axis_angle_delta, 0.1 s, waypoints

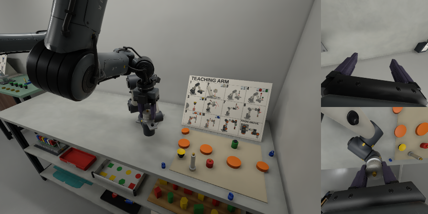R 188 -155 210, -1 2 -100, 14 -99 -2, 43. L 329 336 323, 30 27 -91, 12 94 32, 94. Base. Camera -300 -473 585, 76 40 -51, 44 -90 -5

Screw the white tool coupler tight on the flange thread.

right position: 0.0 0.0 -0.1; rotation: -0.03 0.20 -0.98 1.3; gripper: 3.3
left position: 0.1 0.0 0.1; rotation: -0.26 0.96 -0.10 0.6
base: 0.0 0.0 0.1
